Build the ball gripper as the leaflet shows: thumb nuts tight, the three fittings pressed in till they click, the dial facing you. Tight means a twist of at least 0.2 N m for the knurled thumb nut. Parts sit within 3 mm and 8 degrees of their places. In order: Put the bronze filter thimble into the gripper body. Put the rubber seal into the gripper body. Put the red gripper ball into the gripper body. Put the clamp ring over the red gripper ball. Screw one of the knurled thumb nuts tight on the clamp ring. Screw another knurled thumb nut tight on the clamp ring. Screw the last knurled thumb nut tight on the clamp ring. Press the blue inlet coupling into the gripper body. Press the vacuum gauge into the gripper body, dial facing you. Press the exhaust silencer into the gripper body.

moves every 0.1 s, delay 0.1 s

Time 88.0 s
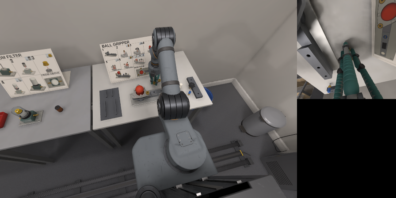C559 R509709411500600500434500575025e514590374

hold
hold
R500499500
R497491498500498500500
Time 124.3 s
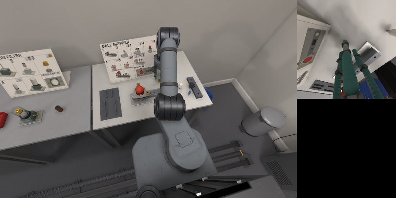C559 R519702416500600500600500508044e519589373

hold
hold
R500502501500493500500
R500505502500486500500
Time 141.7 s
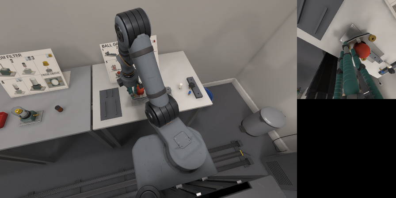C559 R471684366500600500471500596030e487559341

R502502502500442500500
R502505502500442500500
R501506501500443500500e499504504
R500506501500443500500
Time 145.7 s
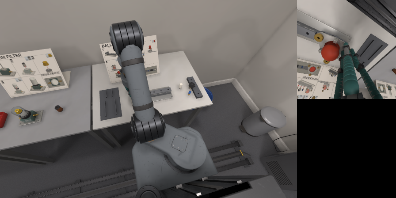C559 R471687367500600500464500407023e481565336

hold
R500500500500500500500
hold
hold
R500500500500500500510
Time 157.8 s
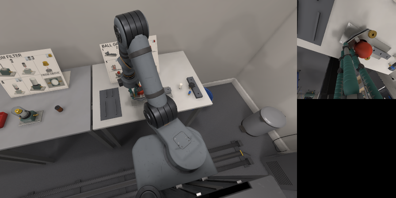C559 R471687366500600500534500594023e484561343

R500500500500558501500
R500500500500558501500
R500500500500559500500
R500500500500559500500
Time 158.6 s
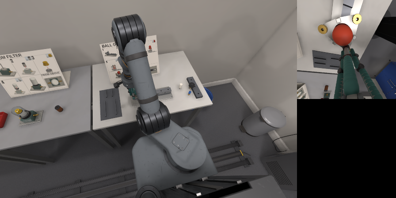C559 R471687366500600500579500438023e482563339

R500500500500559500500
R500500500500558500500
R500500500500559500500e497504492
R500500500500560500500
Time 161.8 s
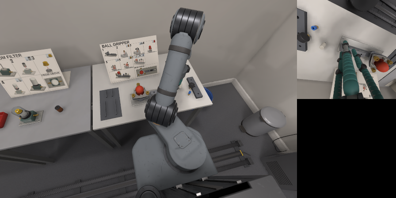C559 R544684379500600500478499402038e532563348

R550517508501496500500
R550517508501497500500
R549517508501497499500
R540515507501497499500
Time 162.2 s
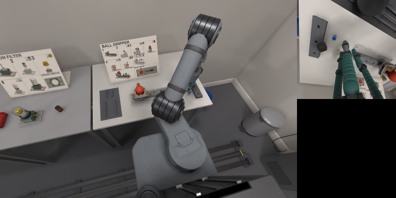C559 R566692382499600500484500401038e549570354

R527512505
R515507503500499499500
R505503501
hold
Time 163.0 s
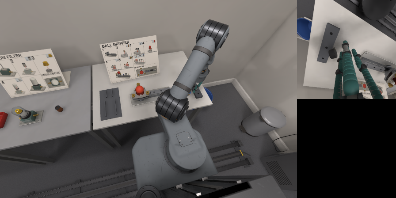C559 R574696384500600500486500401038e555575356

R501517499
R500517499
R500515500
R500512500501500500500
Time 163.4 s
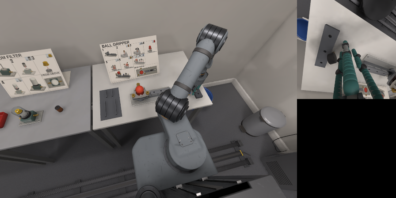C559 R575704383500600500486500401038e557580358

R500507500
hold
hold
R500499500500500500462
hold
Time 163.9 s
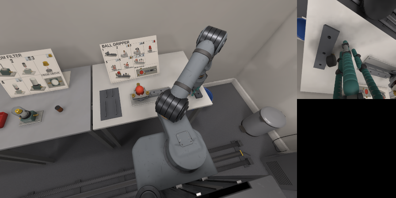C559 R575705383500600500486500401038e558581358

hold
hold
hold
hold
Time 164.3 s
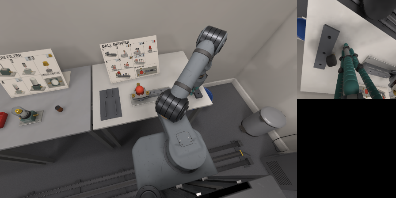C559 R575705383500600500486500401017e558581358

hold
hold
R499499500
R494492500
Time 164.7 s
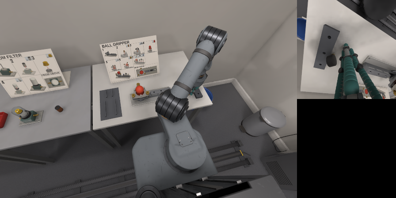C559 R575705383500600500486500401017e558581358

R487484500
R473480499
R460480499
R453482500
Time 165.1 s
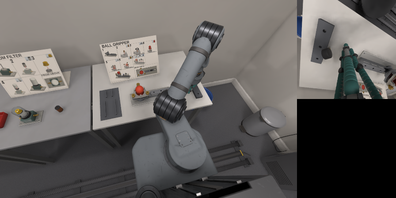C559 R563697383500600501485501401017e548574356

R450485500
R449486499
R448487499
R448488499
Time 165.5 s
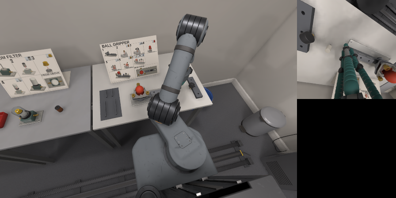C559 R541691383500600501486501401017e530568353

R448489499
R448491499
R449493499
R455499500
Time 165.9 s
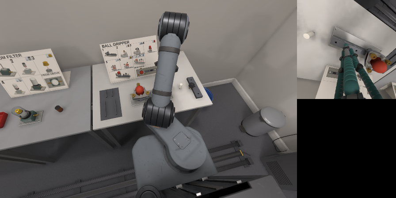C559 R519687382500600500486500401017e514564350

R464505500
R478511500
R489513500
R496509500
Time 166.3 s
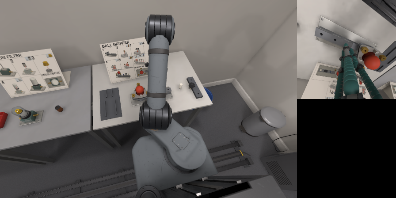C559 R508691382500600500486500401017e507567351

hold
R500500500
hold
hold
R500502501
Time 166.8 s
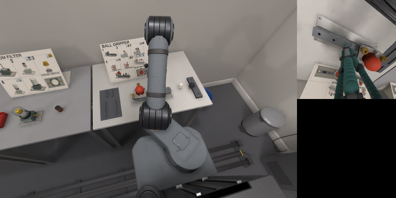C559 R507692382500600500486500401017e506568351

R500504501
R500505500
R500506500
hold
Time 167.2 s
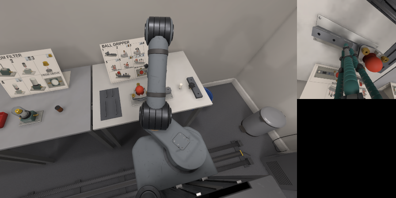C559 R507693382500600500486500401017e506569353

R500501500
R500501500
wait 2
R500504500
R500506500
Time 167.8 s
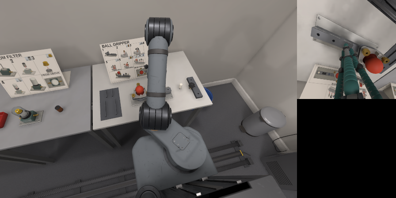C559 R507694382500600500486500401017e506570353

R500508500
R500509500
R500509500
R500510500
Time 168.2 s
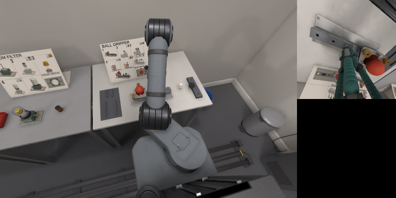C559 R507696383500600501486501401017e506571354

R500511500
R500510500
R500509500
hold
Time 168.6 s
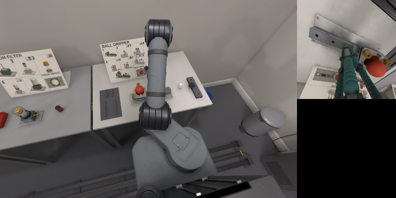C559 R507697383500600501486501401017e506572355

hold
R500504500
R500500500
R500499500
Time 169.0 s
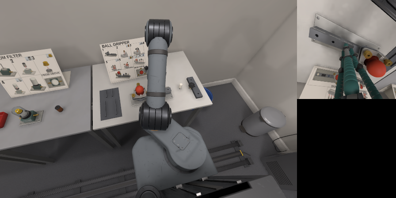C559 R507697382500600500486500401017e507572354

hold
hold
R500499500500500500511
hold
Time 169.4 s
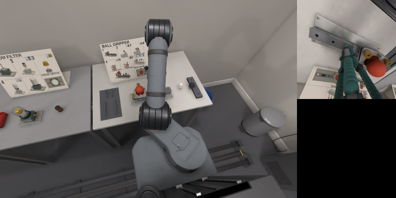C559 R507697382500600500486500401017e507572354

hold
hold
hold
hold
R500493500
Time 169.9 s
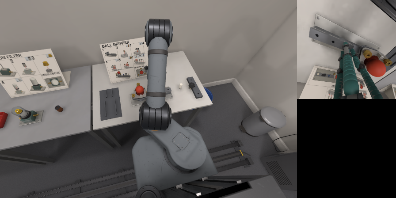C559 R507697382500600500486500401028e507571354

R500481500
R504471501500496500500
R512464502500490500500
R524467504499481500530
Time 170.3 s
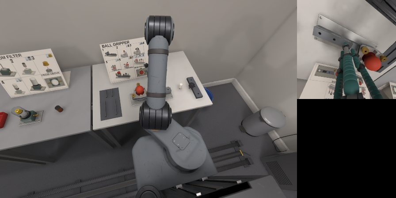C559 R510685383500600501493501400028e508563348

R536477507499471500500
R543489509499466500500
R545498510499464500500
R544503509500463500500
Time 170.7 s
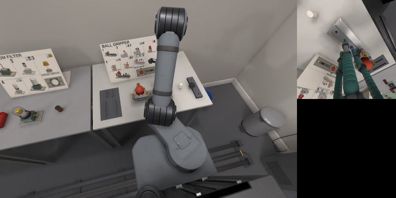C559 R524679386500600500533500406044e520560349

R544507509500463500500
R544509508500464500500
R544509508500464500500
R544508509500464500500
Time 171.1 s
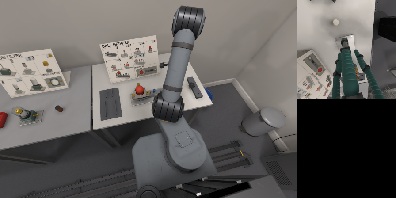C559 R546682390500600500582500443058e535563354

R544508509500464499500
R544509509501463499500
R543509509501463500500
R543509508500464500500
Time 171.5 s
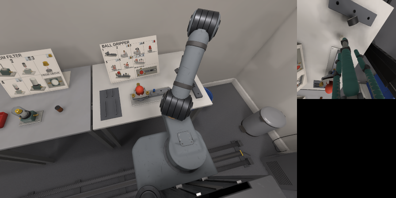C559 R565686394500600500600500496058e550568358

R543509508500465500500
R537509507500469500500
R526508505501478500500
R514505503501488499500
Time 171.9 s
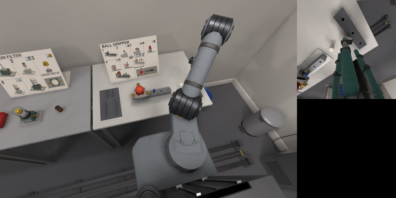C559 R579689397499600499593501536058e562574360

R505502502501495499500
hold
hold
hold
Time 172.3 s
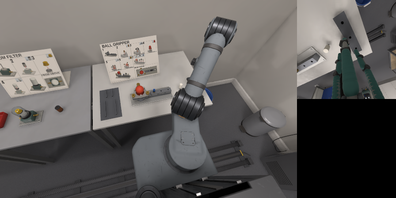C559 R582690397500600500590500544058e564574361

R500508500500500500500
R499517500500499500500
R500521501
R500521500
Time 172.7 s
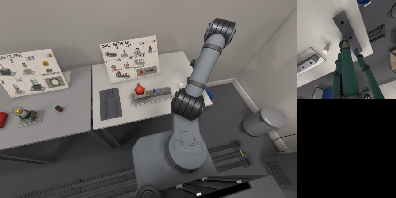C559 R582696397500600500590500544058e565578363

R500519500
R500515500500500500460
R500509500500500500460
R500503500500500500460
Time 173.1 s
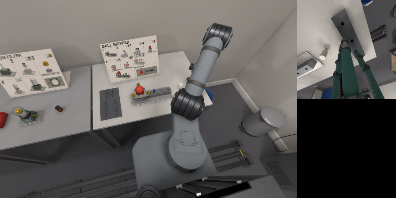C559 R582703397500600500590500544055e566583365

R500500500500500500460
R500499500501500500460
R500500500501500500465
hold
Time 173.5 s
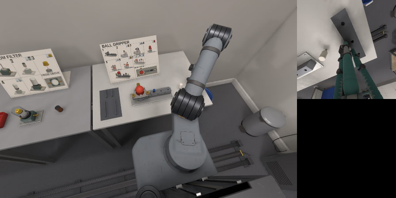C559 R582703397500600500590500544027e566583365

hold
hold
hold
R500498500
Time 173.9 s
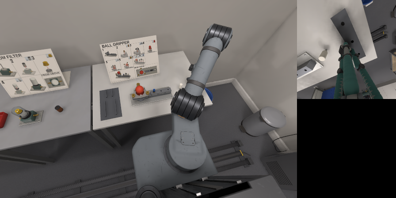C559 R582703397500600501590500544026e566583365

R500488500
R499476500499501500500
R492466498499508500500e486478489
R484463497500516500500e479474486
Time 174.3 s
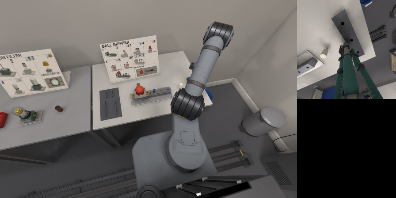C559 R581696397500600500591500542026e563576362

R474469495500527500500e473477487
R467479493499535500500
R464488493499538500500
R463495493499539501500
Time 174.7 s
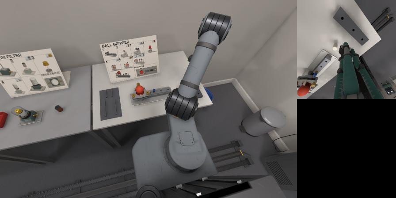C559 R570683395500600501600500500026e550567357

R463499493500539501500
R463502493500539500500
R463503493499539500500
R462504492499539500500
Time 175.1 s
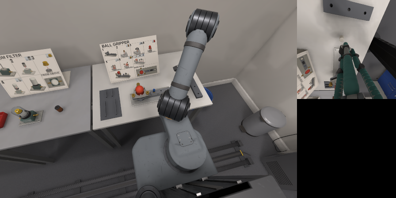C559 R553683392500600500583500444025e538566355

R463504492500540500500
R463504493501540500500
R463504493500539500500
R463504493500539501500
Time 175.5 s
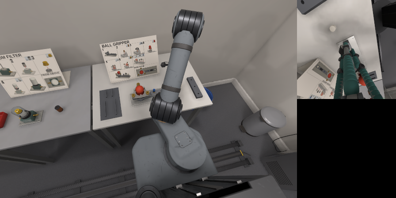C559 R535685388500600500530500404025e526565353

R464505493500539500500
R466505493500537500500
R474505494500527500500
R484505497500517500500
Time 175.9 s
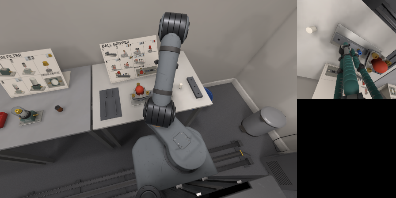C559 R522687385500600500482500402025e516566351

R493504499500509501500
hold
hold
hold
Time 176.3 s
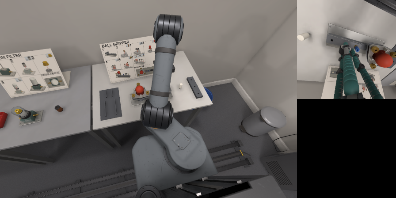C559 R519689385500600500471500404025e514567351

R500501500
R500504500
R500506500
R499506500
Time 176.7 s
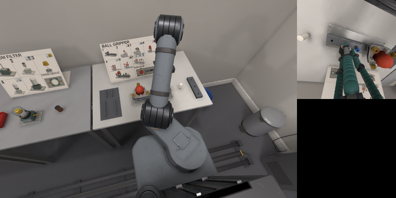C559 R519690385499600500471500404025e515568352

hold
R500501500
hold
hold
R500503500
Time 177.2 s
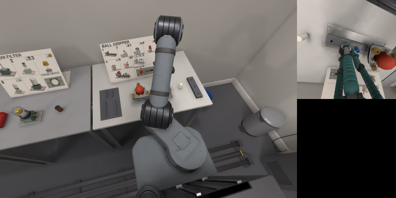C559 R519691385500600500471500404025e515569353

R500505500
R500506500
R500506500
R500506500
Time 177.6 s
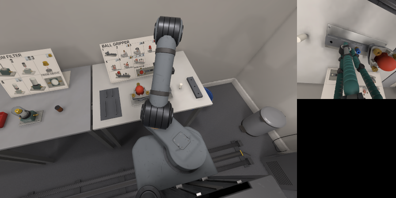C559 R519693385499600500471500404025e515570354

R500506500
R500508500
R500509500500500500500
R500509500
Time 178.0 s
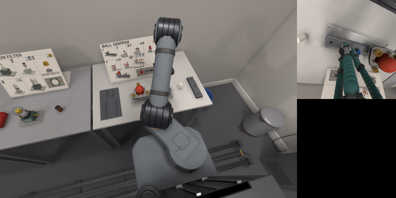C559 R519694385500600500471500404025e514571355

hold
hold
R500504500
R500500500
